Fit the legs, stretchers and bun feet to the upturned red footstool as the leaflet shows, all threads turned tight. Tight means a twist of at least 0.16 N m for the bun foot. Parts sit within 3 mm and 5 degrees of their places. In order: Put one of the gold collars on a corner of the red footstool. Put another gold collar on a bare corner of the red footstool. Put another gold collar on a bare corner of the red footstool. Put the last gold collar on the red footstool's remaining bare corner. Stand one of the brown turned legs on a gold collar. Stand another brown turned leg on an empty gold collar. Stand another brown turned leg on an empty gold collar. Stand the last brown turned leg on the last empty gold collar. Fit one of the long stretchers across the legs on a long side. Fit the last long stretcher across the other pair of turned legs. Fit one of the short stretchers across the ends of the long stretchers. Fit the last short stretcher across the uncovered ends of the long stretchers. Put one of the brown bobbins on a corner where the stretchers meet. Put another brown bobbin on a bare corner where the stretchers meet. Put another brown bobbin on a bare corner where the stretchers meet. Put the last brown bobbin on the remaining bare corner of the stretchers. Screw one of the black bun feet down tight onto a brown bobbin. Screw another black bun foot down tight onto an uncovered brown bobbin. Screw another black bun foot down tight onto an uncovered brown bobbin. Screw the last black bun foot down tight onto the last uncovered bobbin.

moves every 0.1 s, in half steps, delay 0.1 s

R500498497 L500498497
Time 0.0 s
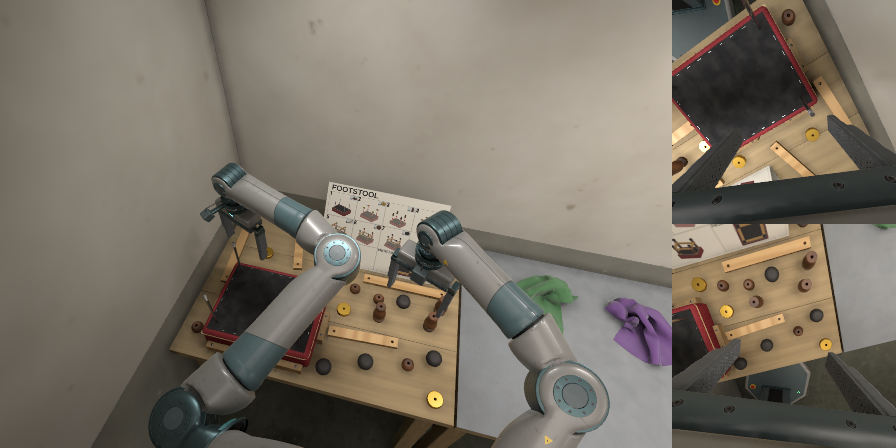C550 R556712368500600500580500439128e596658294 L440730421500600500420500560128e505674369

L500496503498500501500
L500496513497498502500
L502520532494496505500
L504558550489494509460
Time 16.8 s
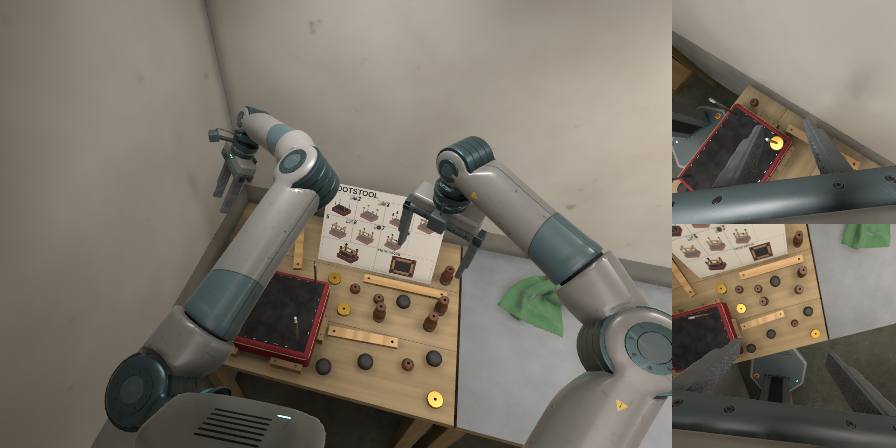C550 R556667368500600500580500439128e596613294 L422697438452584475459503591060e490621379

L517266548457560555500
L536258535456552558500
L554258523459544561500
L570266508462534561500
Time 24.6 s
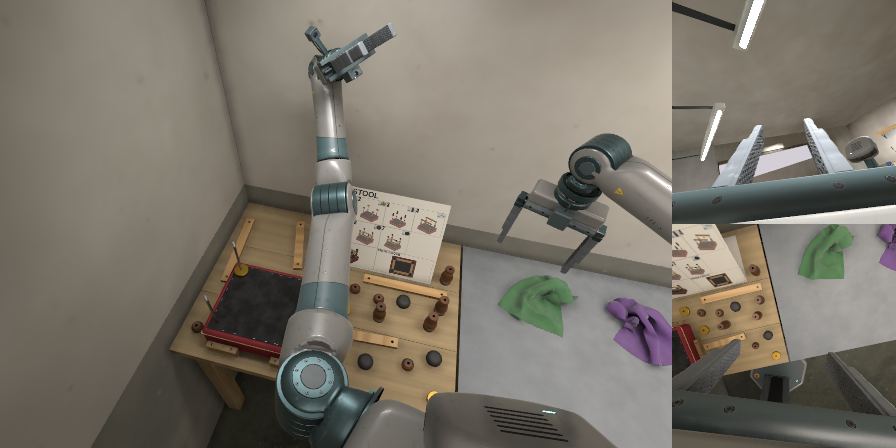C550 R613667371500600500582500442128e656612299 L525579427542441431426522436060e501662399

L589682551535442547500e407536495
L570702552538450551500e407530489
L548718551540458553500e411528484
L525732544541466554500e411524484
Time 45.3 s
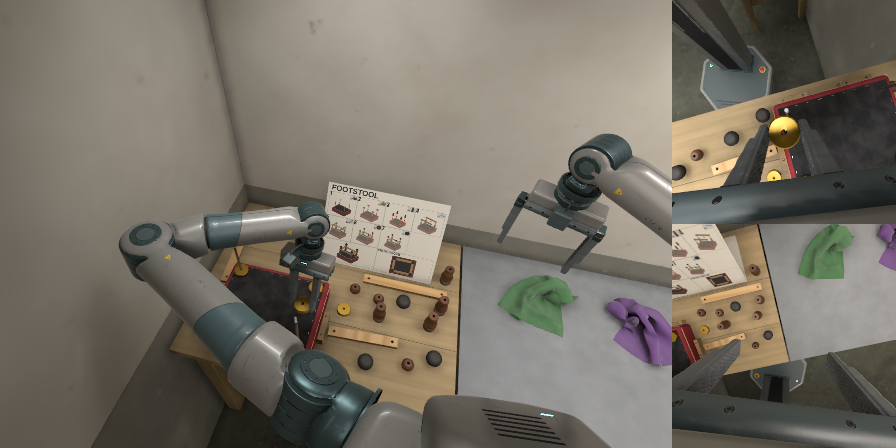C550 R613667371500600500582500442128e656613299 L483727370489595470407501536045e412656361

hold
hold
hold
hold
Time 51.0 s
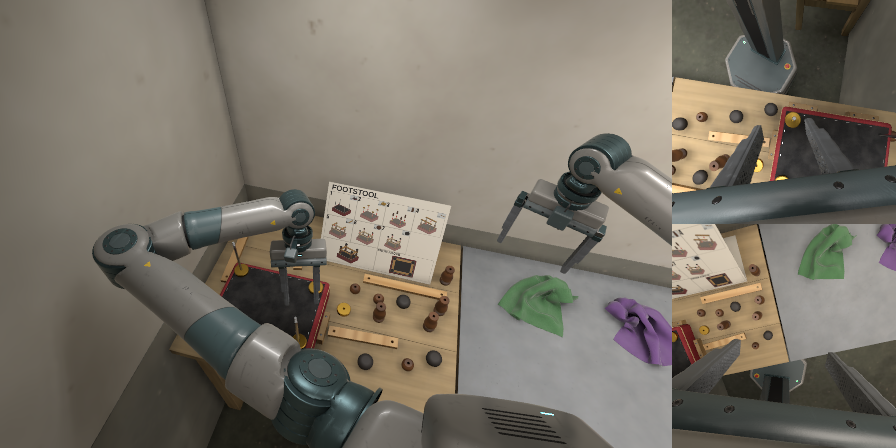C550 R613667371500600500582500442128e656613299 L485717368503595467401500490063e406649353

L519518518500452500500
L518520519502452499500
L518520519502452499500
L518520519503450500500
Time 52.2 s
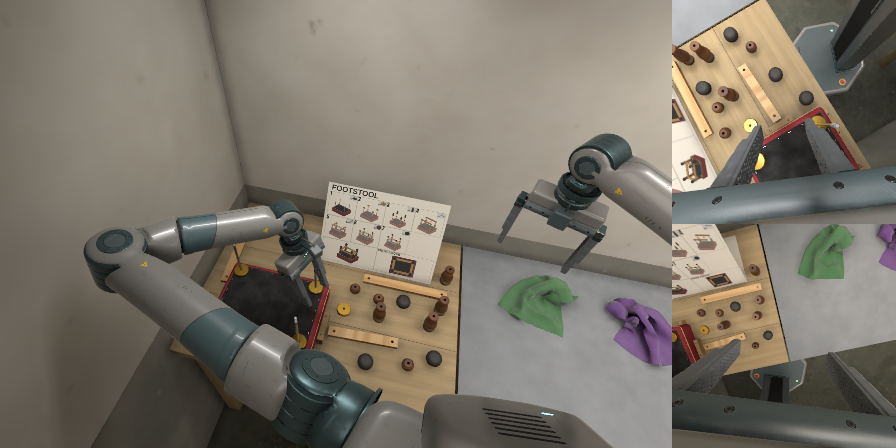C550 R613667371500600500582500442128e656613299 L494728379527595481444500417063e404647350

L516520520502452499500
L515518522502452499500
L515518522500452500500
L515518522501452502500
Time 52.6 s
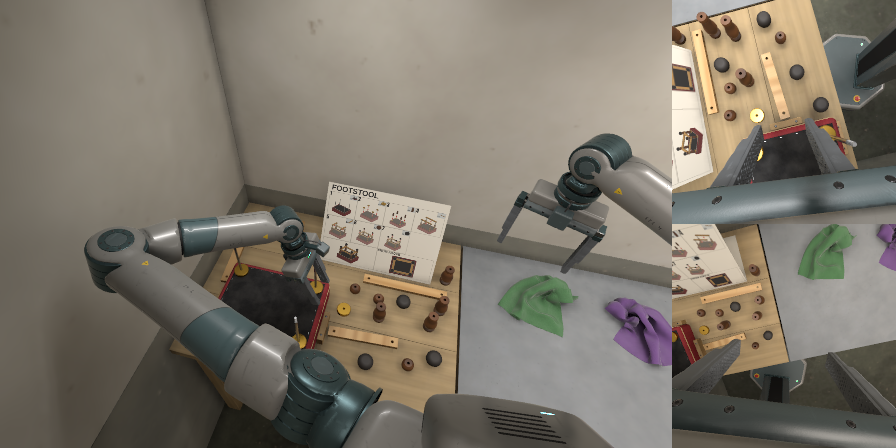C550 R613667371500600500582500442128e656613299 L497732383531594490469500405063e404647350

L515518522501450502500
L515518522502450499500
L515518522502452499500
L513518520502452499500
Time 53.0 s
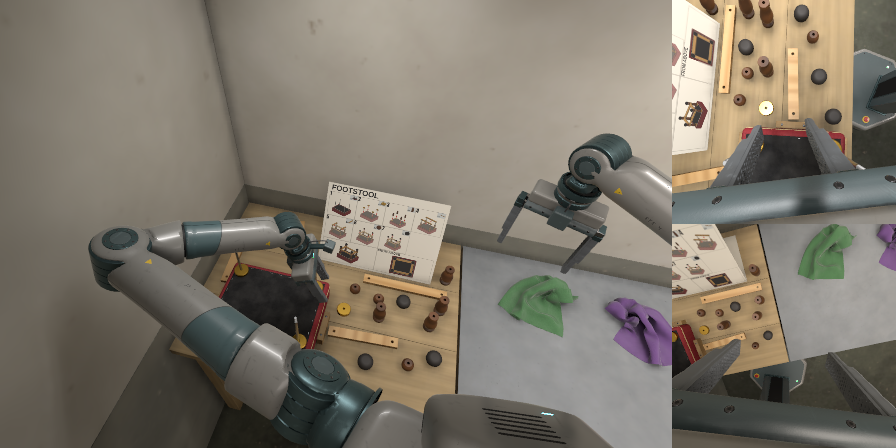C550 R613667371500600500582500442128e656613299 L499735388532595499498500400063e404648351

L513518520500452500500
L514520517500452500500
L514520517500452500500
L514518517502452499500
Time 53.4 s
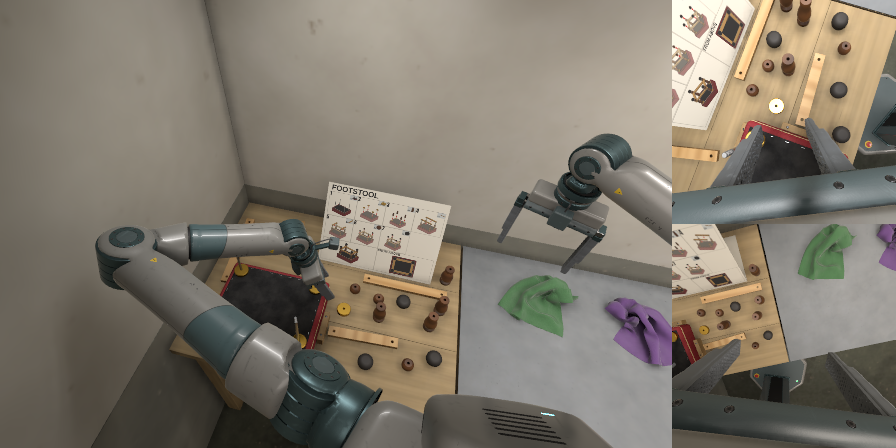C550 R613667371500600500582500442128e656613299 L501739392531595508527500404063e406650353

L512518516502452499500
L512518516501452502500
L511518514501452502500
L511518514500450500500
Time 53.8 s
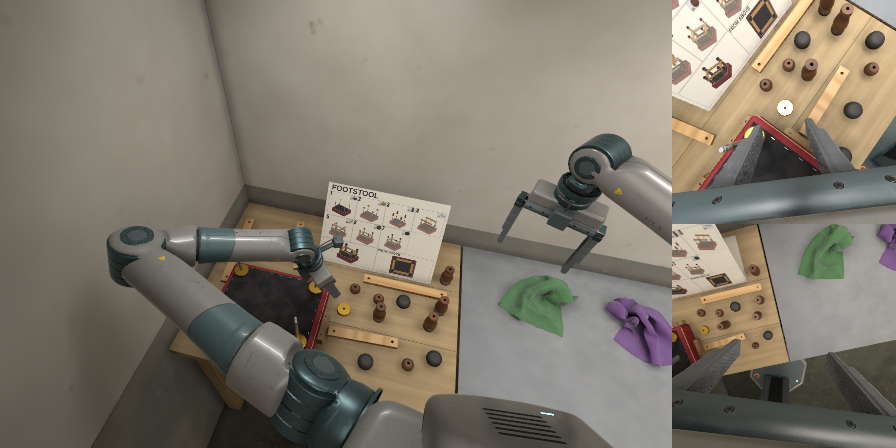C550 R613667371500600500582500442128e656613299 L503743395528595517553500415063e408653357

L510518513500450500500
L512518511500452500500
L510518510501452502500
L510518510503452500500
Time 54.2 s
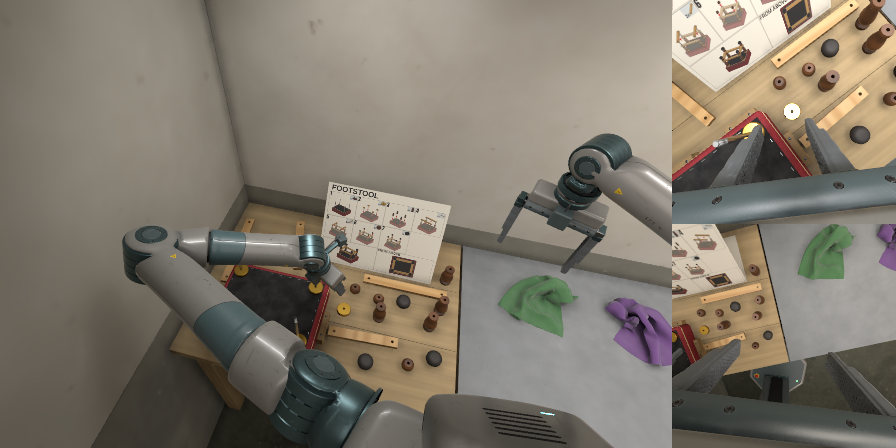C550 R613667371500600500582500442128e656613299 L505746398522595524575500434063e412658361

L512520508502452499500e535534534
L512520508500452500500
L511518507500452500500
L509518505501452502500
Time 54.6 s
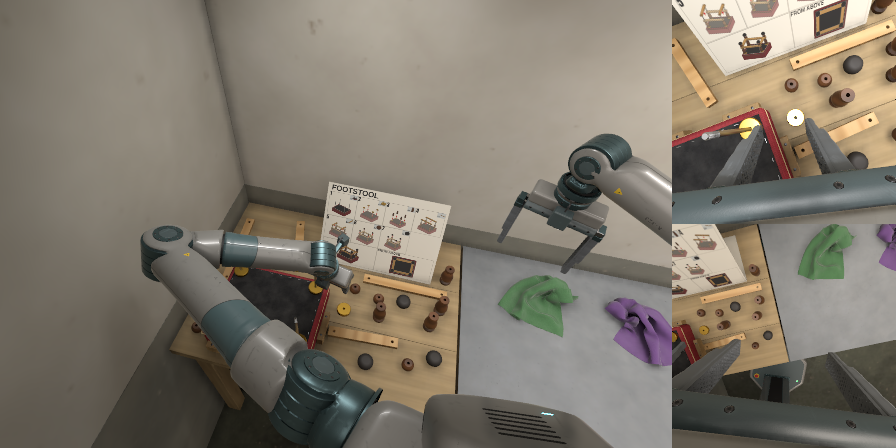C550 R613667371500600500582500442128e656613299 L507750400514595529591500458063e417664366

L511518504501450502500
L510518503501450502500
L511518501500452500500
L510520500500452500500
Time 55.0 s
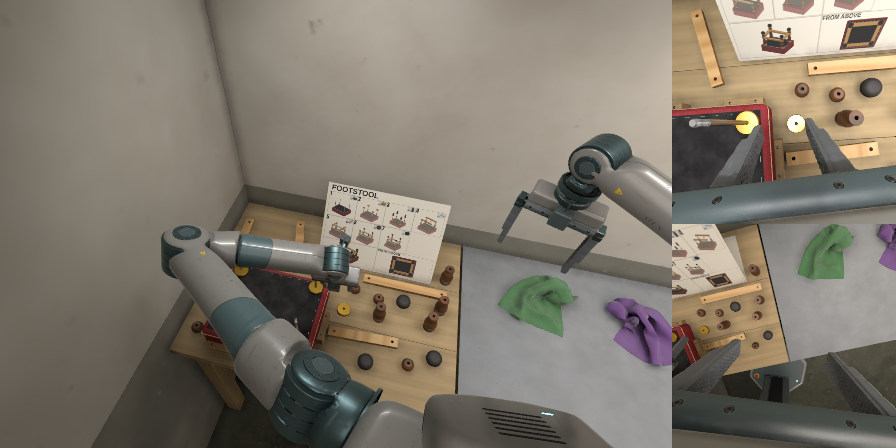C550 R613667371500600500582500442128e656613299 L509754401504595532599500486063e423671372

L511520501500452500500
L510520500501452502500
L510518500501452502500
L510520497501452502500
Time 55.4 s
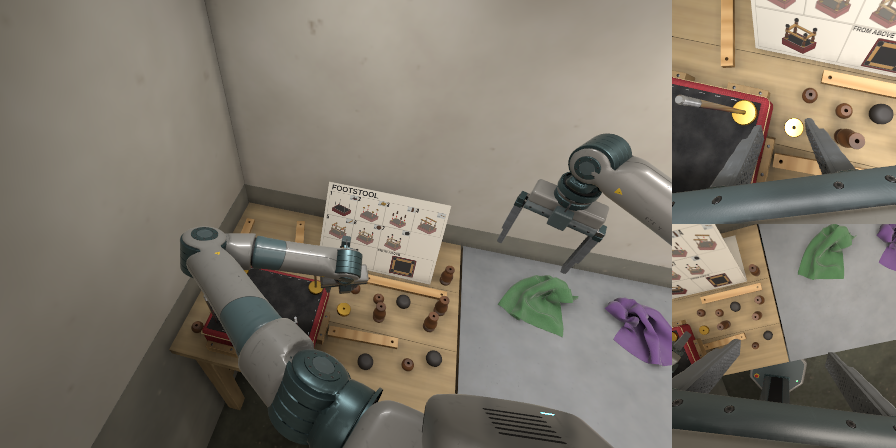C550 R613667371500600500582500442128e656613299 L511757402495595532599500515063e431677376

L510524497500452500500
L510538497500452500500
L512556498500454500500
L510586497501458502500e547556508
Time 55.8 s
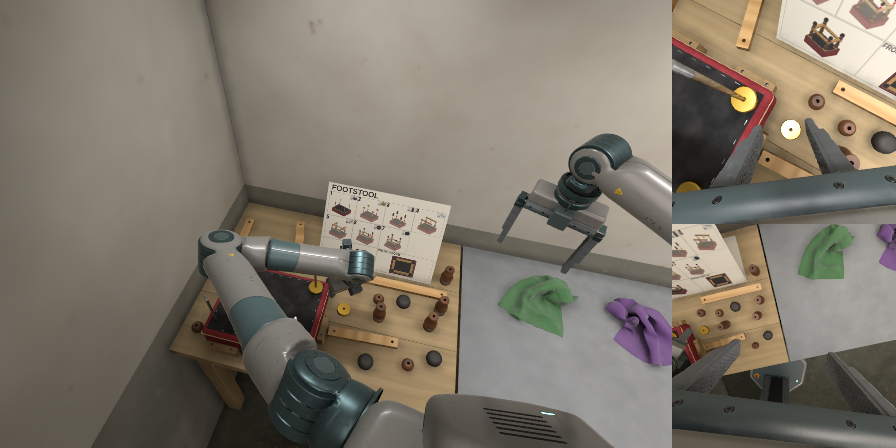C550 R613667371500600500582500442128e656613299 L512762402486595529590500543063e438684379

L508608497501466502500e545560502
L505606496503478500500e536554497
L503588498502488499500
L500552497
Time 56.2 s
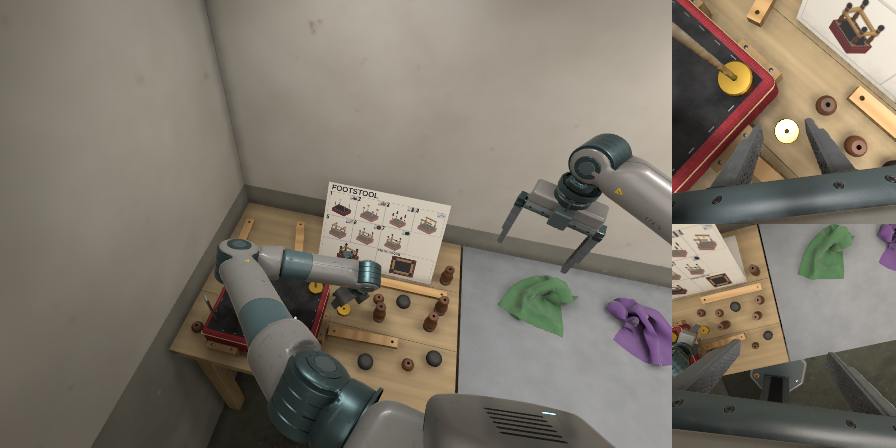C550 R613667371500600500582500442128e656613299 L514779402480595525579501561063e445694380

hold
hold
hold
hold
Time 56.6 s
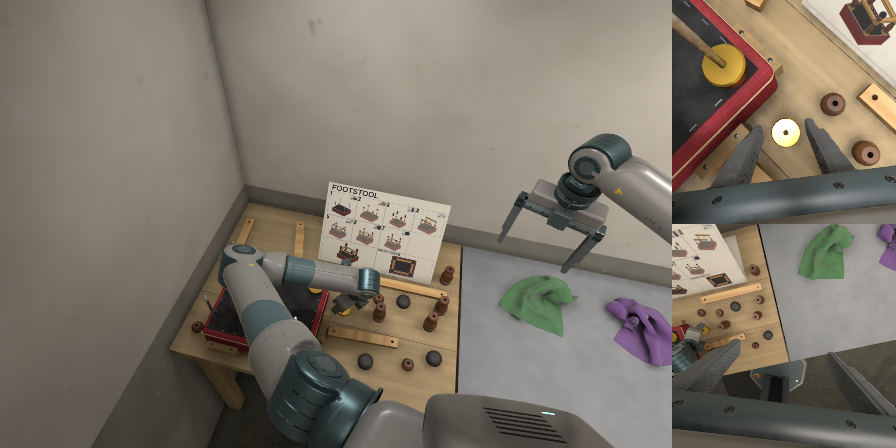C550 R613667371500600500582500442128e656613299 L514786402480595525578500563063e446697379

L505508496
L506520495
L506530495
L503530498
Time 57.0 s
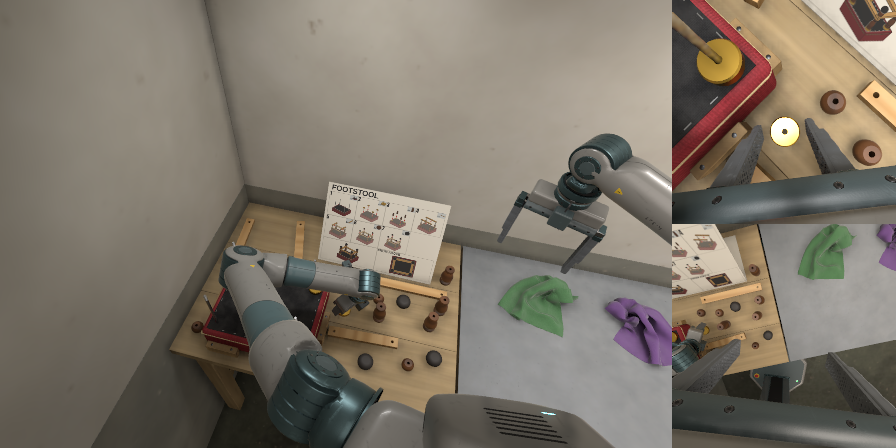C550 R613667371500600500582500442128e656613299 L514788401480595525578500563063e447698379

L500520497
hold
hold
L500498497500500500460
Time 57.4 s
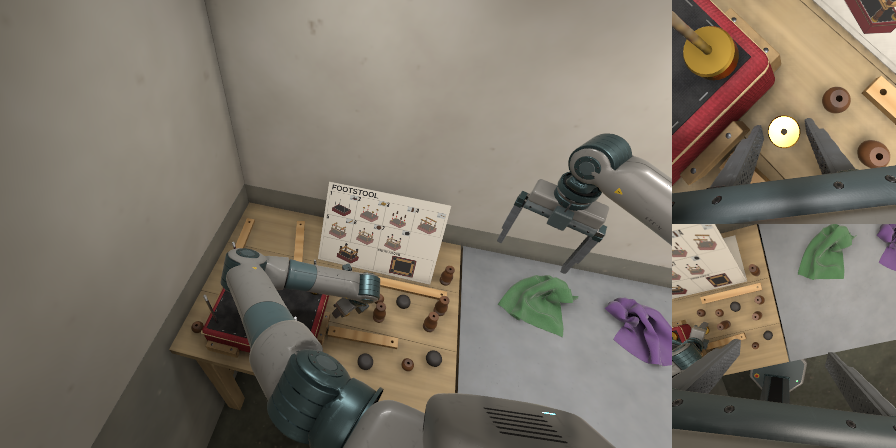C550 R613667371500600500582500442128e656613299 L515791401480595525578500563063e448700378

L502498499500500500460
L502498499500500500460
L502498499500500500490
L500498497500500500490
L500498497500500500490
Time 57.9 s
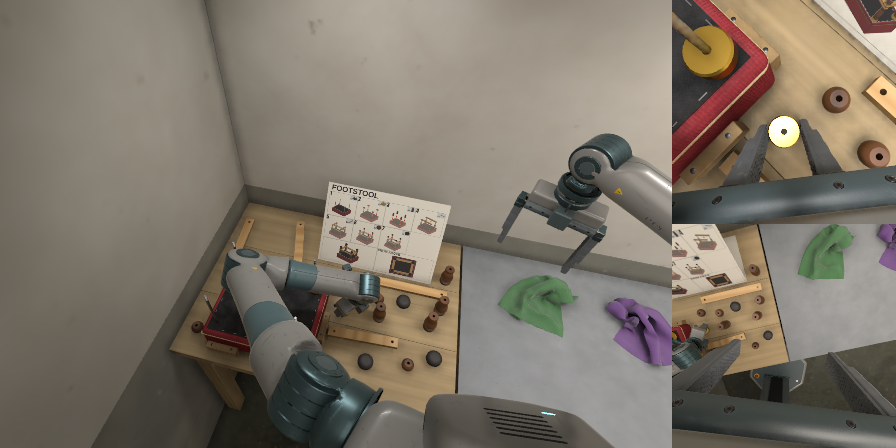C550 R613667371500600500582500442128e656613299 L515792401480595525578500563047e448700378

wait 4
L500474497
L500448497
L499410498
L496382498
L495366497e482440517
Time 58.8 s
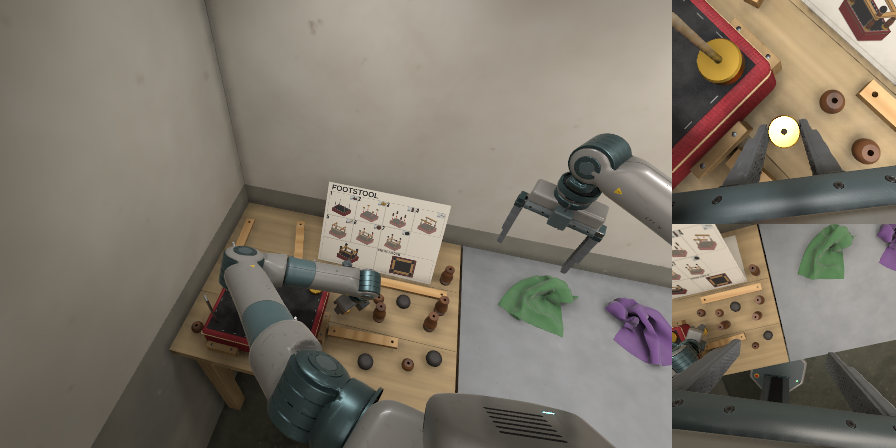C550 R613667371500600500582500442128e656613299 L514785401480595525578500563047e447697379

L492360496e482436517
L486360496
L482360497
L473362496501502502500
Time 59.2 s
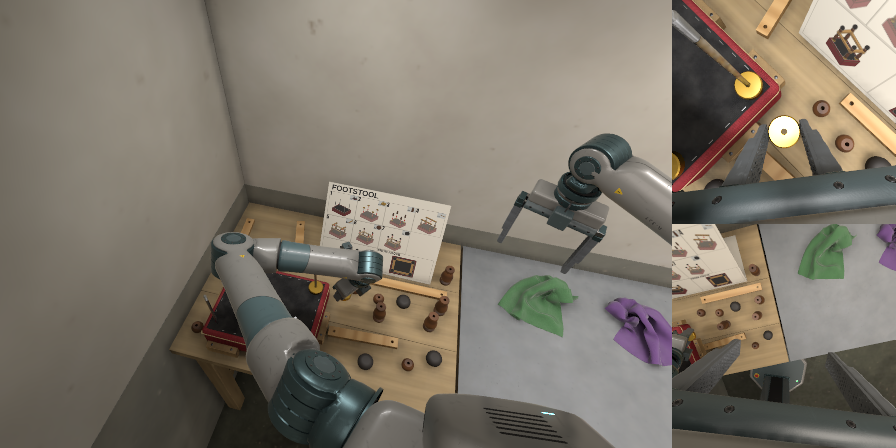C550 R613667371500600500582500442128e656613299 L513762401480595525578499563047e442686381

L467364493
L454370493
L438378493498502501500
L414400492498502501500
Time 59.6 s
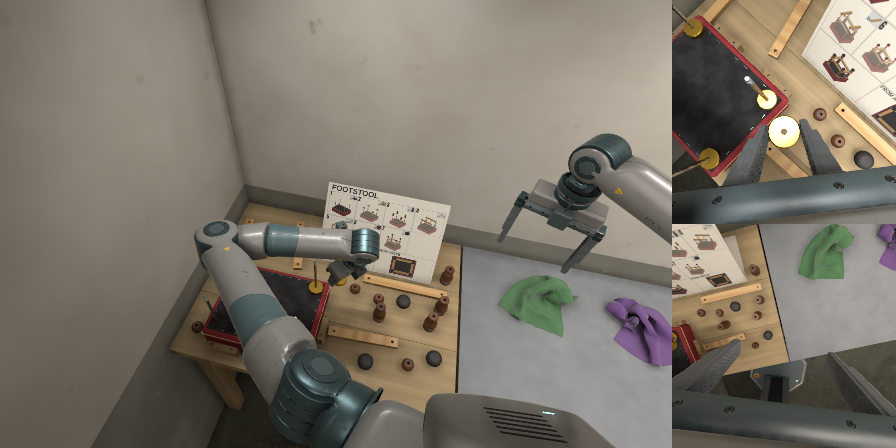C550 R613667371500600500582500442128e656613299 L508739401480594526579499562047e436676380

L394426489498504501500
L378458485500504500500
L370482481500504500500
L366496476500504500500
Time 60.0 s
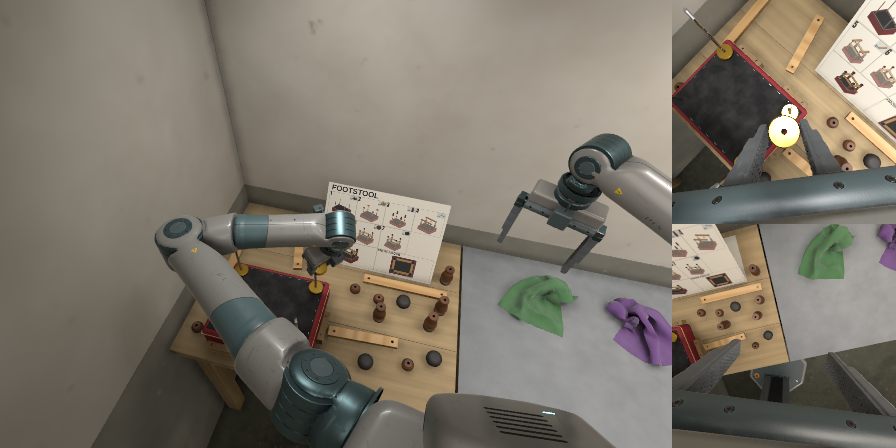C550 R613667371500600500582500442128e656613299 L491725400481595526580500560047e420662370

L367502471500506500500e404406369
L367502465e417406364
L370502458500506500500e432406360
L371502450
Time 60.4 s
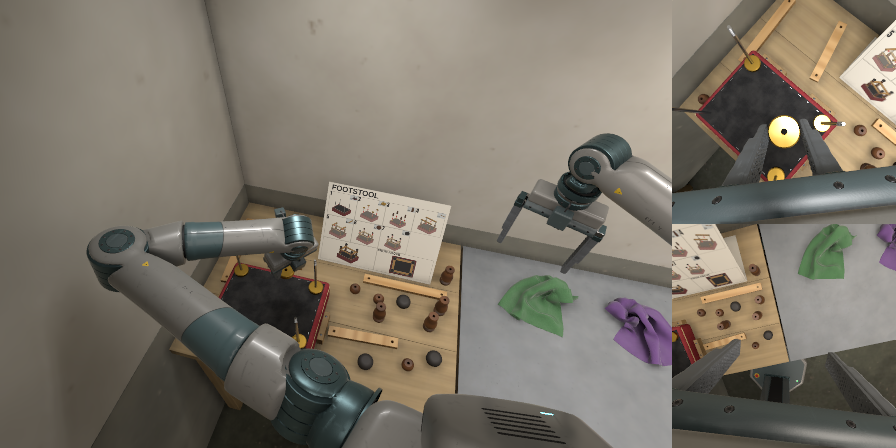C550 R613667371500600500582500442128e656613299 L468725396482595527582500558047e402646348

L372502446500506500500
L376502440
L378502433501506502500
L382502428
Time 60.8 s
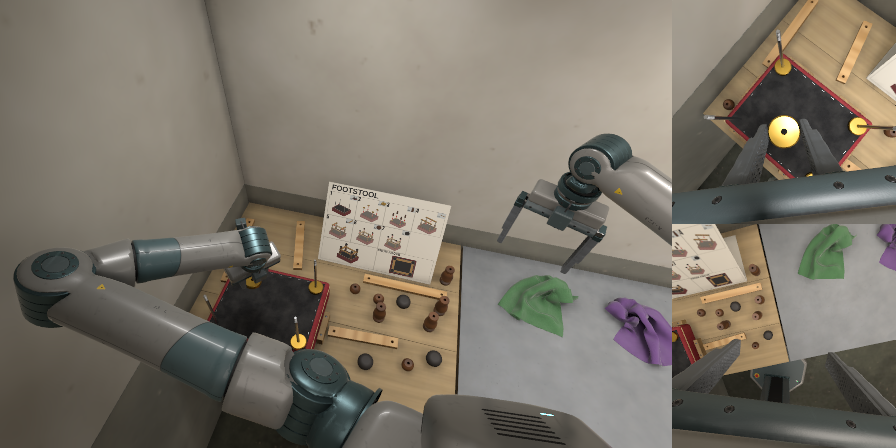C550 R613667371500600500582500442128e656613299 L446726388483595527583500555047e394630323

L386502427500504500500
L405500435500504500500
L426500446
L457500465
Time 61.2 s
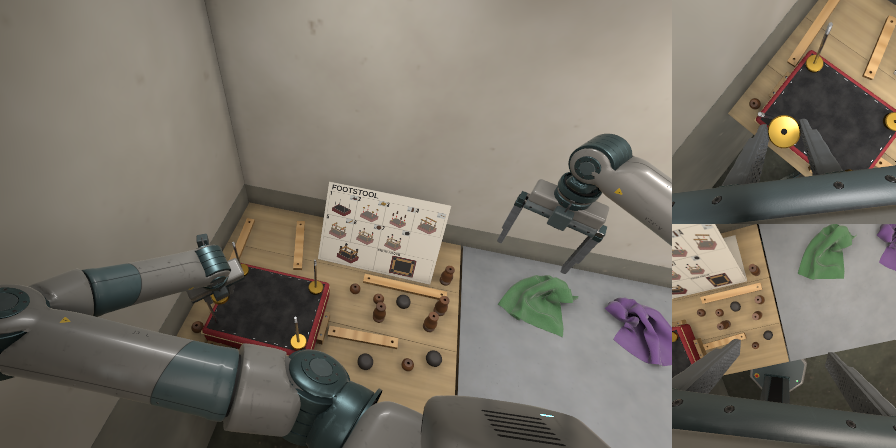C550 R613667371500600500582500442128e656613299 L426727376483595528585500553047e393619300

hold
L495498494
hold
hold
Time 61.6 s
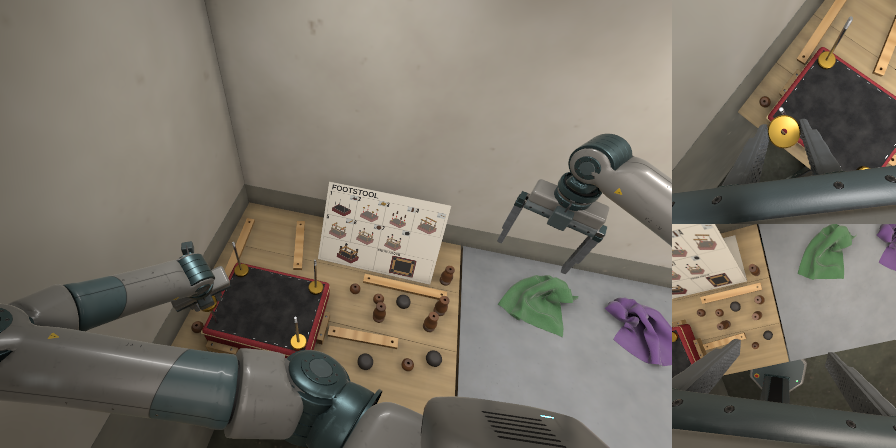C550 R613667371500600500582500442128e656613299 L421727372483595528585500552047e394616294

hold
L487496516
L476498534
L474498541
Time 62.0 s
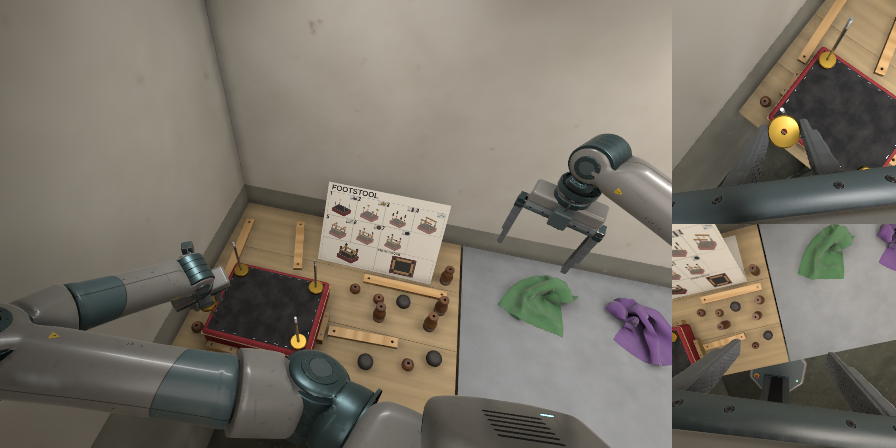C550 R613667371500600500582500442128e656613299 L420727373483594528585500552047e394616294

L481498533
L489500519
L497502505
L500506497
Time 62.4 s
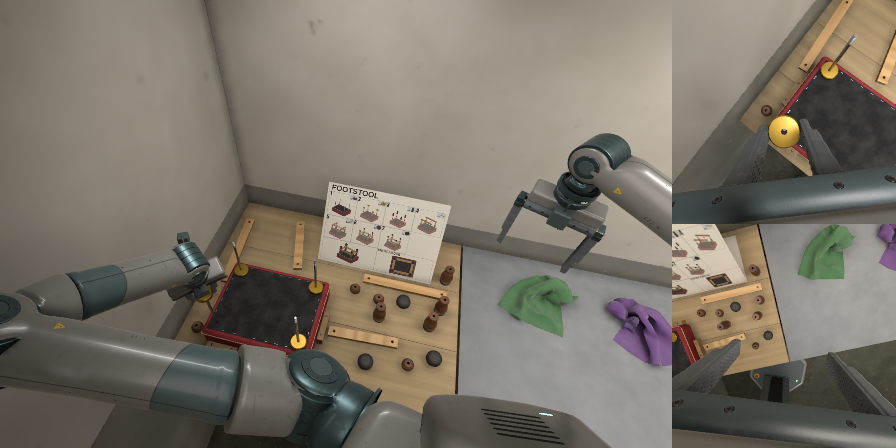C550 R613667372500600500582500442128e656613299 L416728379483595528585500552047e394617297

L502508496
L500512497
L499512498
L500508497
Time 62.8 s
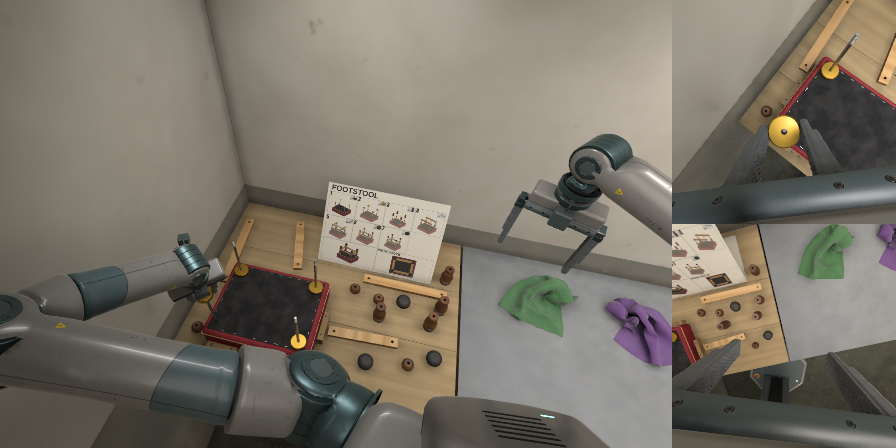C550 R613667371500600500582500442128e656613299 L416729379483595528585500552047e393618298

hold
hold
hold
L500498497
hold
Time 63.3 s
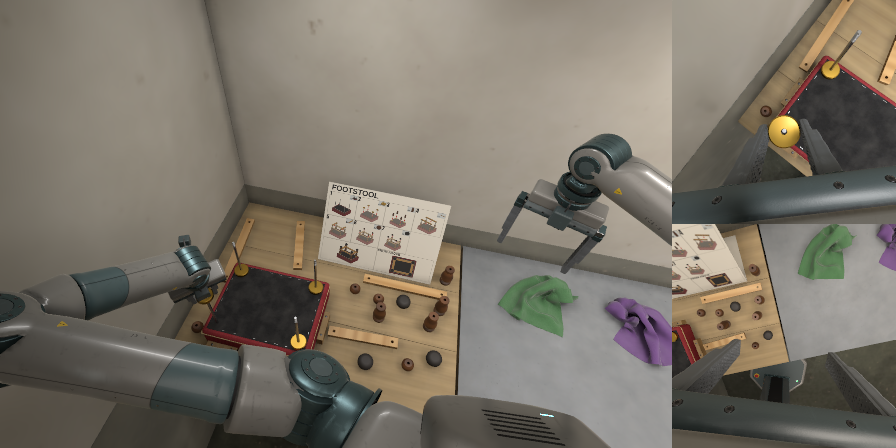C550 R613667371500600500582500442128e656613299 L416731379483595528585500552047e393619299

hold
L500520497
L500546497
L500580497
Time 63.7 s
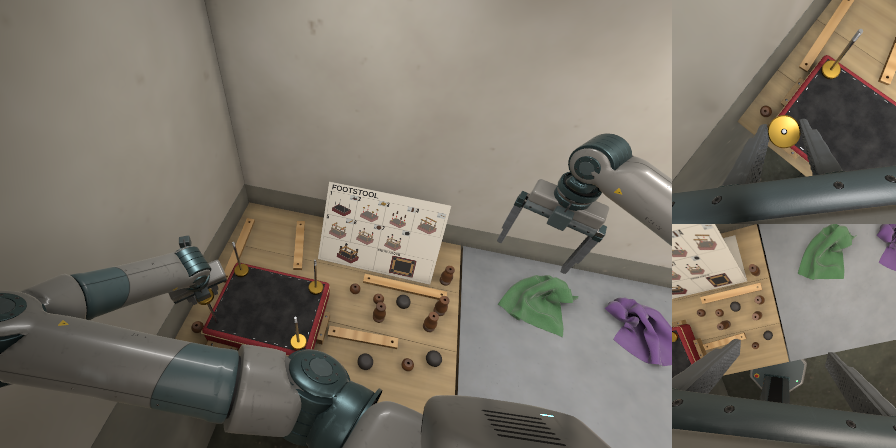C550 R613667371500600500582500442128e656613299 L416733379483595528585500552047e393619299

L500602497
L500616497
L502620496
L502614496
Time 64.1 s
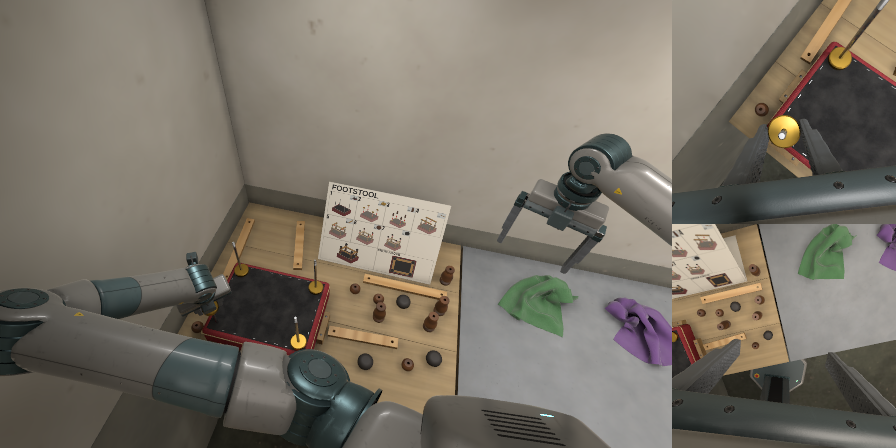C550 R613667371500600500582500442128e656613299 L416751379483595528585500552047e391629307

L502604496
L502580496
L500554497500502500513
L500526497
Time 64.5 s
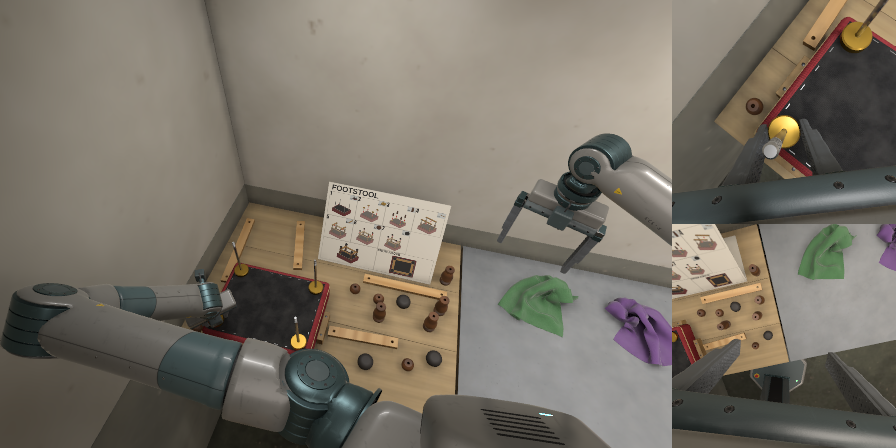C550 R613667371500600500582500442128e656613299 L416768379483595528585500552047e390640316

L500510497500500500500
hold
hold
hold
L500474497
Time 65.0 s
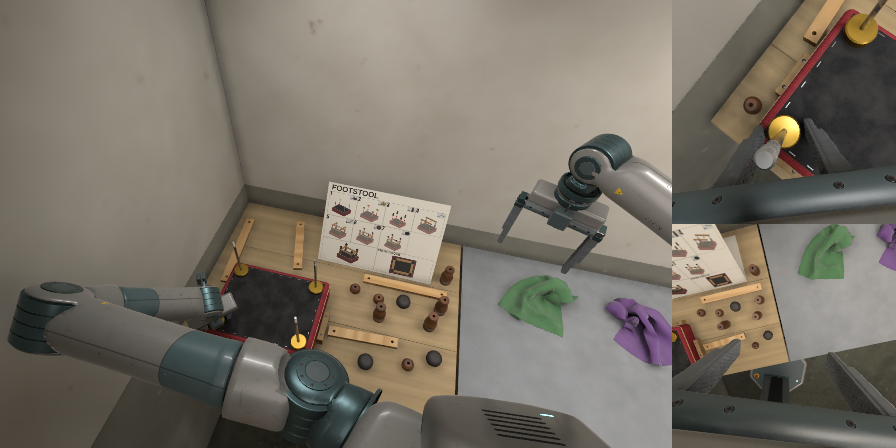C550 R613667371500600500582500442128e656613299 L416771379483595528585500552060e391643318

L500446497
L499410496
L502384496
L502368496
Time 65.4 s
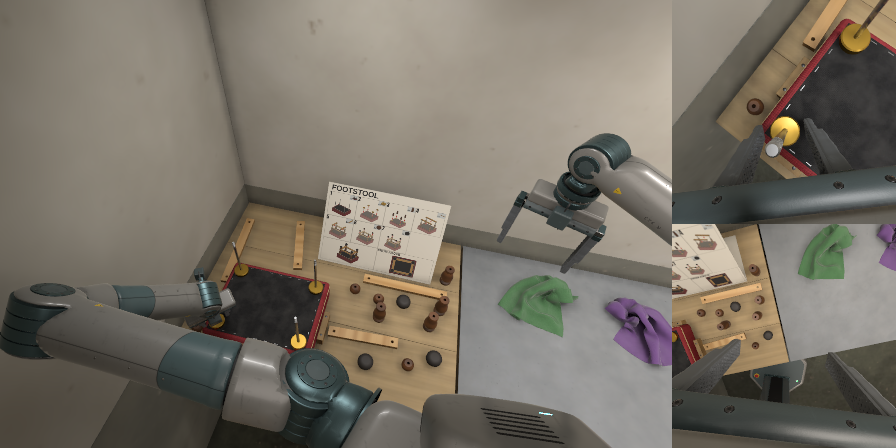C550 R613667372500600500582500442128e656613299 L416763379483595528585500552060e390638314

L504362499
L511362501500502500500e513428446
L525368506500506500500
L552388515500510500500
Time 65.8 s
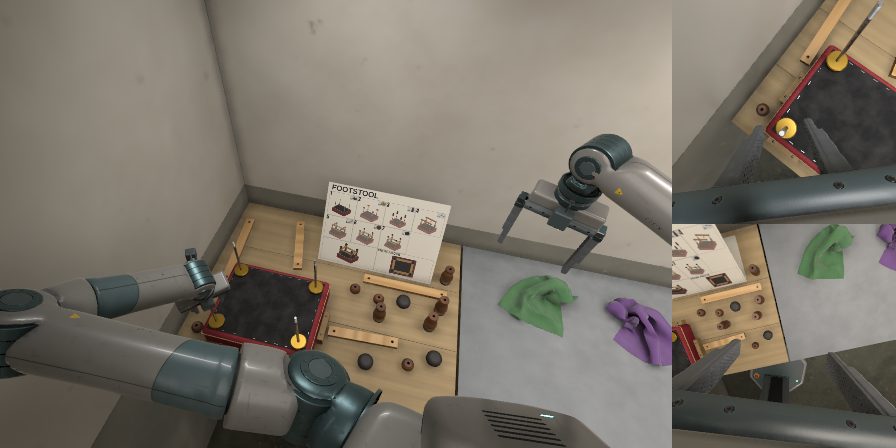C550 R613667371500600500582500442128e656613299 L417741379483595528586500552060e392625304

L581418525499516498488
L606466533499520498500
L621508537499522498500
L626538533499522498500
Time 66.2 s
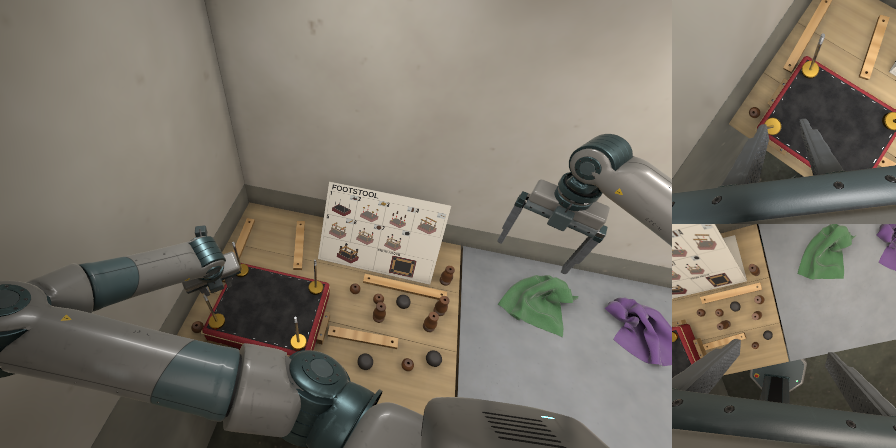C550 R613667371500600500582500442128e656613299 L428725383486595529589500545048e393619305

L626548530499522498500
L628550526499524498500
L629548520499524498500
L631548516499524498500
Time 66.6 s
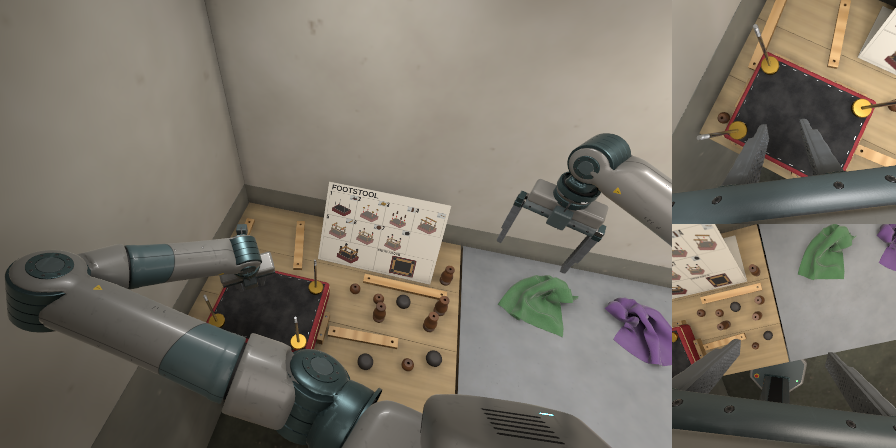C550 R613667372500600500582500442128e656613299 L450733389490595529595500533048e395630325

L631548513499522498500
L631550513499522498500
L630550512499522498500
L630548509499522498500
